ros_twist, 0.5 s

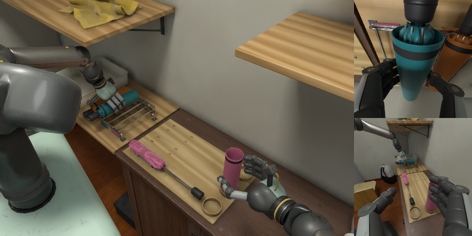R 489 -31 295, 7 97 -23, 100 -6 4, 70, tips 0 -45 145, 23 42 147, 0 43 147, -23 43 147. L 439 674 108, 34 8 -94, -19 98 1, 50, tips 0 34 144, 23 -31 146, 0 -34 147, -23 -34 147. Base. Camera 94 -343 901, 42 63 -65, 82 -57 -2

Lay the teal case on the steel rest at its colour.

right_twist: {linear: {x: 0.000, y: 0.000, z: 0.000}, angular: {x: 0.00, y: 0.00, z: 0.00}}
right_gripper: {position: 0.070}
right_thumb: {thumb_x: 0.000, thumb_y: 0.000, thumb_z: 0.000}
right_index: {index_x: 0.000, index_y: 0.000, index_z: 0.000}
right_middle: {middle_x: 0.000, middle_y: 0.000, middle_z: 0.000}
right_ring: {ring_x: 0.000, ring_y: 0.000, ring_z: 0.000}
left_twist: {linear: {x: 0.002, y: 0.028, z: -0.009}, angular: {x: 0.02, y: -0.01, z: 0.00}}
left_gripper: {position: 0.036}
left_thumb: {thumb_x: 0.000, thumb_y: 0.000, thumb_z: 0.000}
left_index: {index_x: 0.000, index_y: 0.000, index_z: 0.000}
left_middle: {middle_x: 0.000, middle_y: 0.000, middle_z: 0.000}
left_ring: {ring_x: 0.000, ring_y: 0.000, ring_z: 0.000}
cmd_vel: {linear: {x: 0.000, y: 0.000}, angular: {z: 0.000}}
